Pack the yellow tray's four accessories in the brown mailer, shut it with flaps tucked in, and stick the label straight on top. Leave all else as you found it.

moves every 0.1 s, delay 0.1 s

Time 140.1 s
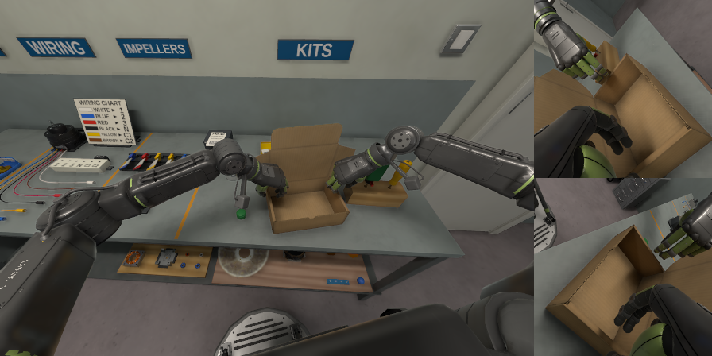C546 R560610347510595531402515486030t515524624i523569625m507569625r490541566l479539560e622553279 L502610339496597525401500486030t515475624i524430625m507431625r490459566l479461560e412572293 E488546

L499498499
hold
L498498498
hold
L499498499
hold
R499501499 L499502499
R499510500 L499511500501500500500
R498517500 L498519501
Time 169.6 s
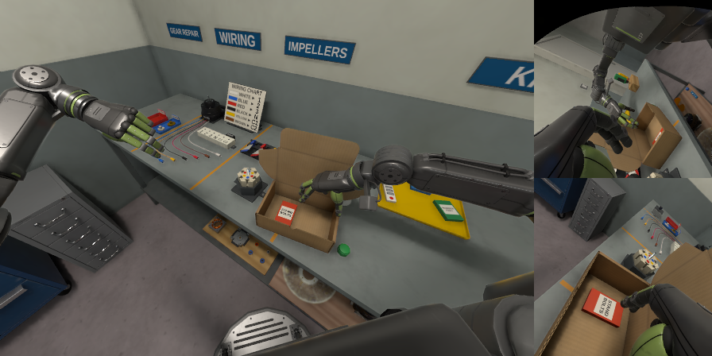C546 R543607325499600500416499555096t515490624i524601626m507604626r490540566l478539560e627552266 L427566340549585519422533553032t515476625i524430625m507430625r490460566l478461560e386556278 E488546

R548499474500508500500
R549499475499509500500e504502432
R551499479499510499500e500503437
R553500484500511499500e494503445
R555501492500512500500e492501457
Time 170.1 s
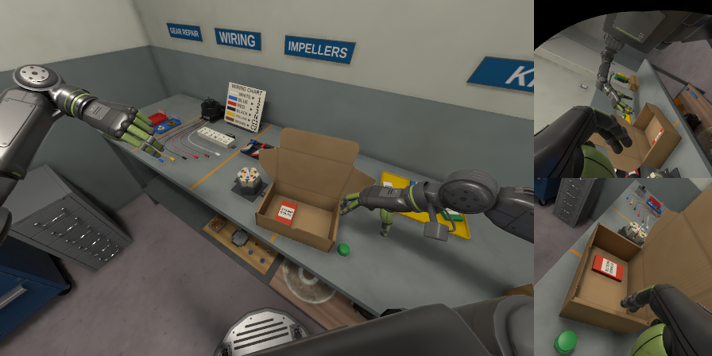C546 R570607313500600500427500568096t515490624i524601626m507604626r490540566l478539560e629552231 L427566340549585519422533553032t515476625i524430625m507430625r490460566l478461560e387556278 E488546

R555502499499513500500e493502470
R554502507499514499500e496502483
R553502513500515499500
R552502517500515499500
R551502519500515499500
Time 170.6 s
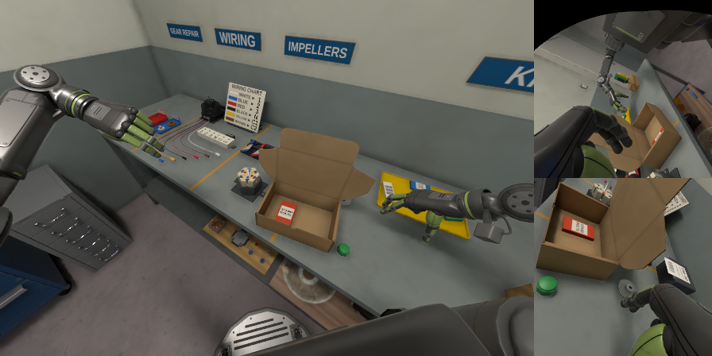C546 R600609315500600500447500585096t515490624i524601626m507604626r490540566l478539560e627553223 L427566340549585519422533553032t515476625i524430625m507430625r490460566l478461560e387556278 E488546

R551503521500515499500
R551503521500515500500e503504513
R550502521500516500500
R550502521501516499500
R550503520501515498500
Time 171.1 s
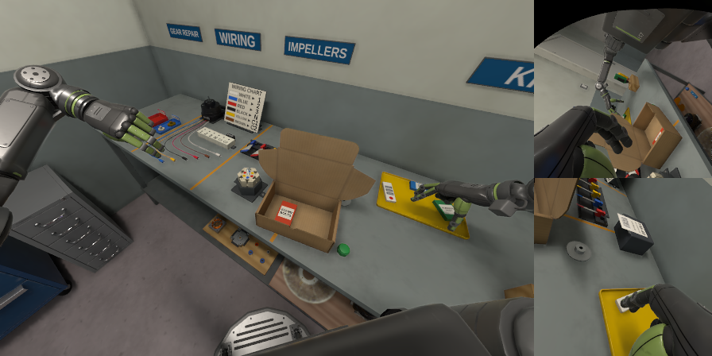C546 R628611327499600499473500596096t515490624i524601626m507604626r490540566l478539560e628554231 L427567340549585519422533553032t515476625i524430625m507430625r490460566l478461560e386556278 E488546

R550502520500515499500
R550501521500515499500
R550503521500515499500
R546510519500514499500
R539516516501512499500
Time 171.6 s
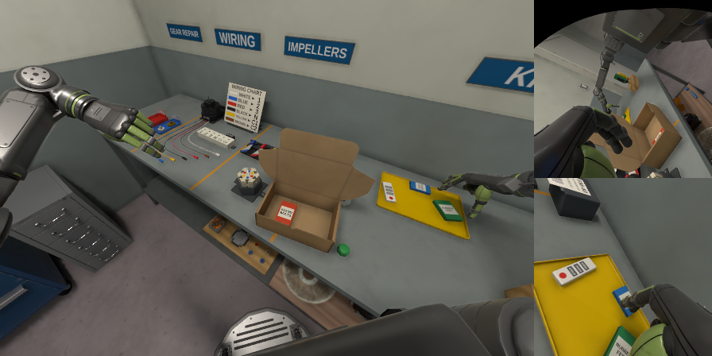C546 R655613338499600499501501600096t515490624i524601626m507604626r490540566l478539560e630553247 L427567340549585519422533553032t515476625i524430625m507430625r490460566l478461560e386556278 E488546

R524519509501507498500
R509518503500503498500
R501511500500501499500
hold
hold
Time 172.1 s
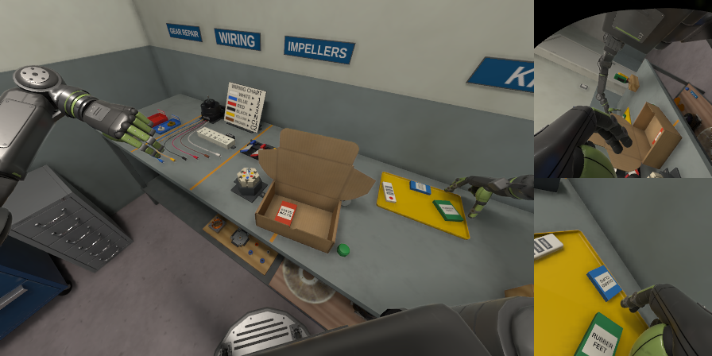C546 R664622342500600500511500599096t515490624i524601626m507604626r490540566l478539560e629553254 L427567340549585519422533553032t515476625i524430625m507430625r490460566l478461560e386556278 E488546

hold
hold
hold
R498499499
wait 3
R499506498t500499500i500504499m500502500
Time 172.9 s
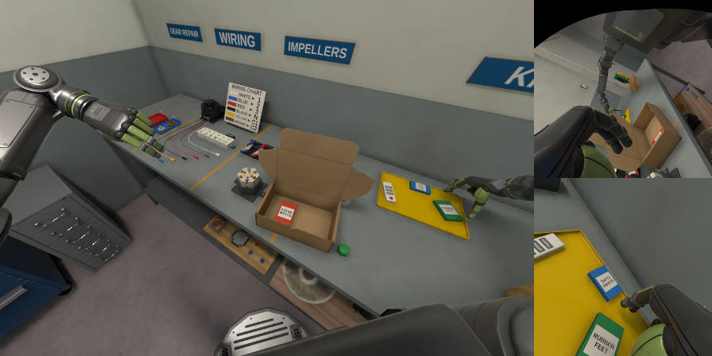C546 R664622342500600500510500599096t515490624i524601626m507604626r490540566l478539560e629553254 L427567340549585519422533553032t515476625i524430625m507430625r490460566l478461560e386556278 E488546

R498515498500499500500
R498520499
R499521499
R499517499
R499511499
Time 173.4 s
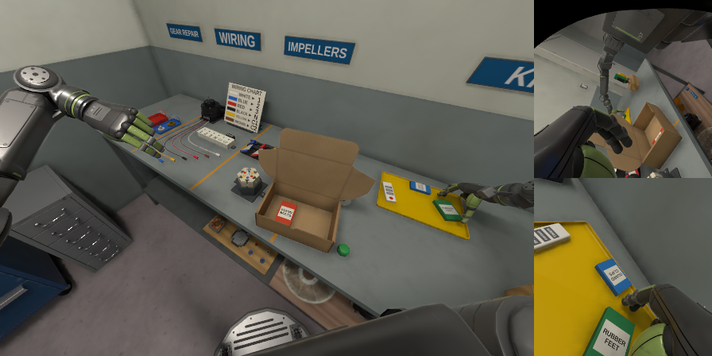C546 R664632341500600499509501600096t515489623i524605625m507605626r490540566l478539560e628554258 L427567340549585519422533553032t515476625i524430625m507430625r490460566l478461560e386556278 E488546

R499505499
hold
hold
hold
R499499499t500505501i500493501m500496500
hold
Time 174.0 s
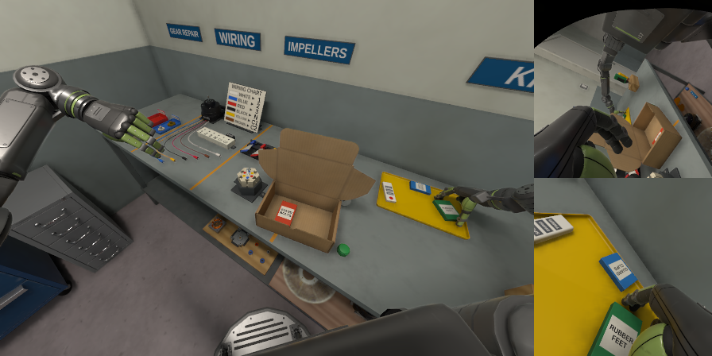C546 R664634342500600500510500600096t515490624i524603625m507605626r490540566l478539560e628554260 L427567340549585519422533553032t515476625i524430625m507430625r490460566l478461560e386556278 E488546

Rt500506501i500494501m500496500
Rt500505500i500496500m500496500
Rt500504500i500496500m500496500
Rt500504500m500496500
Rt500504500i500496500m500496500
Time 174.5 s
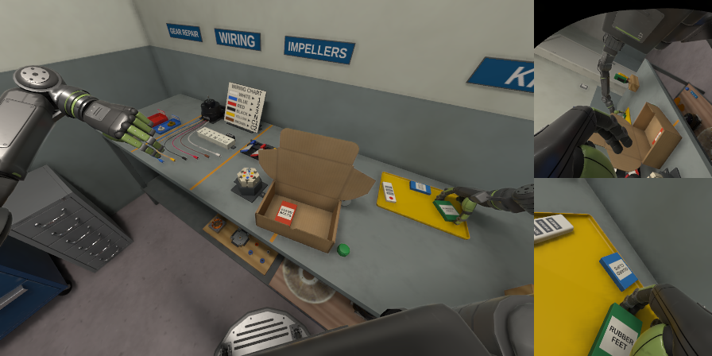C546 R664635342500600499510501600084t515498624i524595626m506598626r490540566l478539560e628554260 L427567340549585519422533553032t515476625i524430625m507430625r490460566l478461560e386556278 E488546

Rt500499500i500501500m500496500
Rm500495500
Rm500495500
Rm500495500
Rt500505501i500499500m500500499
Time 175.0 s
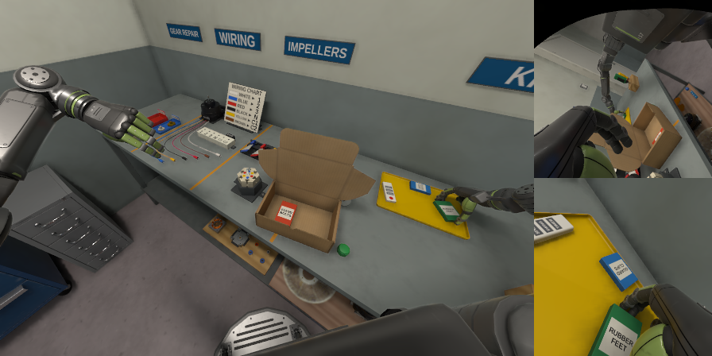C546 R664635342500600500510500600084t515496624i524596626m506593626r490540566l478539560e628554260 L427567340549585519422533553032t515476625i524430625m507430625r490460566l478461560e386556278 E488546

R499492498t501511502i500496501m500499500r500500498l501500498
R499485499t501516502i499494501m500496500r500500497
R499479499t500513501i499494501m500493500l501500497
R499476499m500491500r500500497l501500497e501501489
R499479499t499510500r500500497e501503491
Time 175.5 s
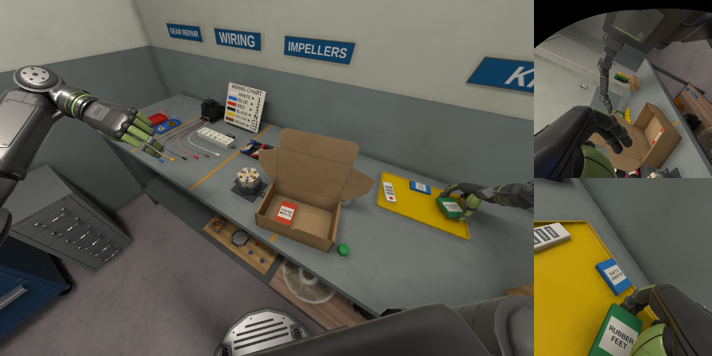C546 R664627341500600499510501600078t515501625i523594626m506594625r490540563l479539557e629553255 L427567340549585519422533553032t515476625i524430625m507430625r490460566l478461560e386556278 E488546

R499484499l500500498
R499491499i500495500r500500497l500500498
hold
Ri500496500m500494500r500501497l500501498
R499498499
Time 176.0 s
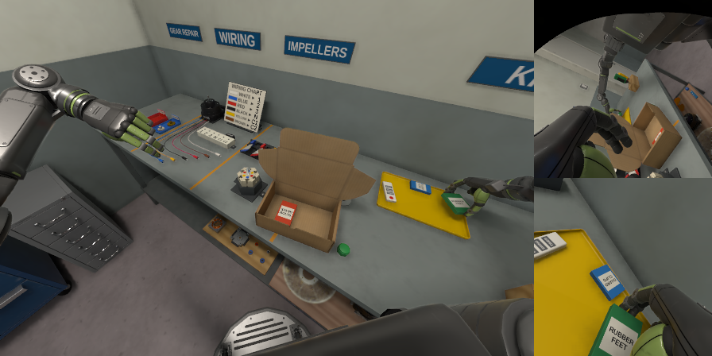C546 R664623342500600499510501600078t514500625i524593626m506593626r490540559l479539554e629554254 L427566340549585519422533553032t515476625i524430625m507430625r490460566l478461560e386556278 E488546

R499496499
R497488498501499500500r499501498l500501499
R492479497501498500500
R477478492500494500500
R461482486500490500500t501511501r500502499l500501499
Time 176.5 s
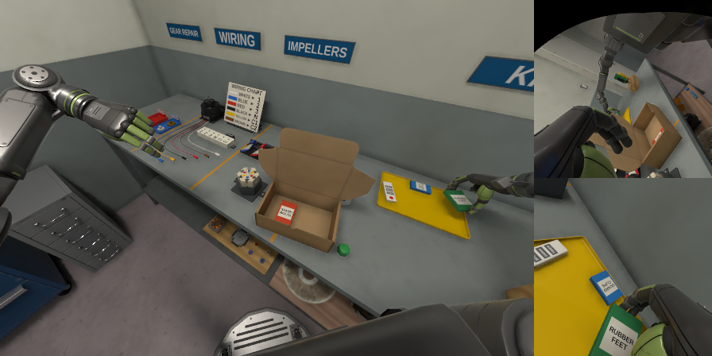C546 R659617340500600500505500600078t514500625i524593626m506593626r490541556l478541552e629553249 L427566340549585519422533553032t515476625i524430625m507430625r490460566l478461560e386556278 E488546

R452488482500488500500
R449492481500487500500
R448494482500486501500e498502476
R447495482500486501500
R447495482500486501500
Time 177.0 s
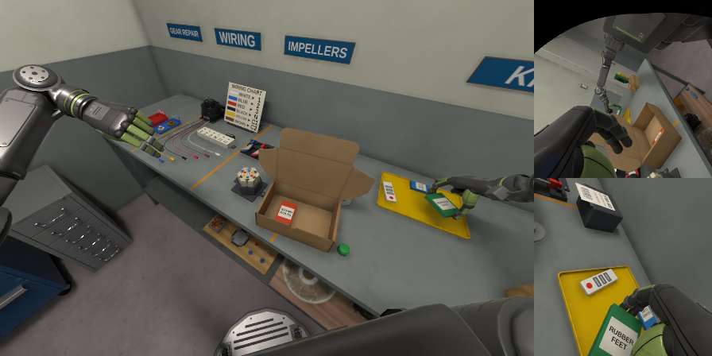C546 R632612331501600501481500598078t515500625i524593626m506593626r490543556l478542551e629553234 L427566340549585519422533553032t515476625i524430625m507430625r490460566l478461560e386556278 E488546

R448494482499486501500
R448494482499486501500
R447494482500486501500e498500490
R447494482500486501500e498503492
R448494482500486501500
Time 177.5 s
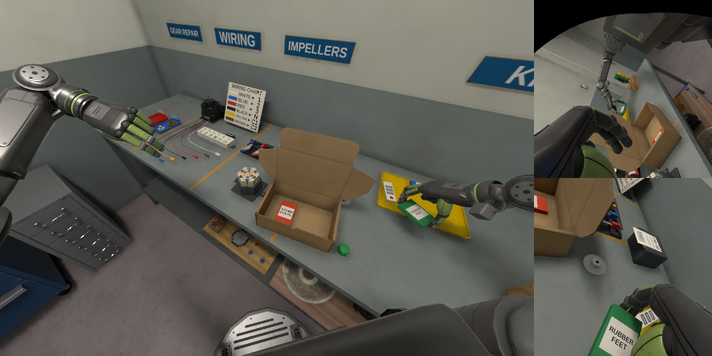C546 R607610323500600500458500591078t515500625i524593626m506593626r490543556l478542551e628552228 L427566340549585519422533553032t515476625i524430625m507430625r490460566l478461560e387556278 E488546

R448495482500486501500
R448495483500486501500
R447494486500485500500t499511501e502500511
R446495491500485500500e504501522
R446496498500485501500e504501536
